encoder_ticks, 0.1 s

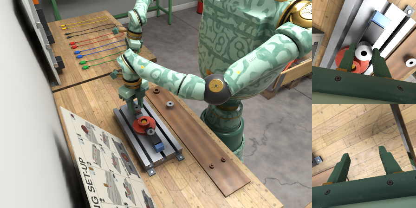R joints 53 71 -65 129 84 -97 -80, 392 -321 128, 30 -7 -95, -22 -98 0, 59. L joints 64 -3 -66 65 94 -121 -152, 487 -34 94, 0 0 -100, -95 -30 0, 33. Torso joints 424. Base. Camera 694 545 688, -33 -65 -69, -88 48 -3
2647,2858,1307,3519,3005,950,1133,59,2779,2018,1294,2789,3119,674,315,33,424,0,0,2048

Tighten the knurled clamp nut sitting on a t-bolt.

2647,2858,1307,3519,3005,950,1133,59,2780,2017,1294,2787,3119,673,314,48,424,0,0,2048
